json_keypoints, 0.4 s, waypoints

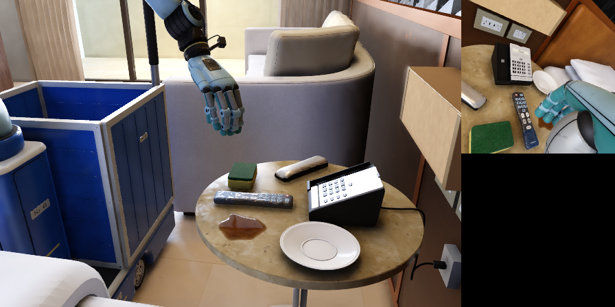R 147 619 709, 0 0 -100, 66 75 0, 80, tips 18 7 148, 25 105 149, 5 105 149, -15 106 145, -32 106 130. Camera 1020 824 1013, -90 -19 -40, -20 98 -2
{"arm": {"points": [146.9, 619.7, 828.6, 113.8, 581.6, 708.7, 180.3, 656.9, 708.5], "thumb": [17.9, 6.7, 148.4], "index": [24.9, 104.6, 149.4], "middle": [4.8, 105.1, 149.1], "ring": [-14.8, 105.6, 144.7], "little": [-32.4, 106.0, 130.0]}}

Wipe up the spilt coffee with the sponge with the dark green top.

{"arm": {"points": [132.2, 645.0, 776.0, 121.5, 595.8, 656.0, 142.6, 694.3, 656.0], "thumb": [18.0, 7.1, 148.3], "index": [24.9, 104.5, 148.9], "middle": [4.8, 104.9, 149.1], "ring": [-14.8, 105.7, 144.7], "little": [-32.6, 107.7, 129.7]}}
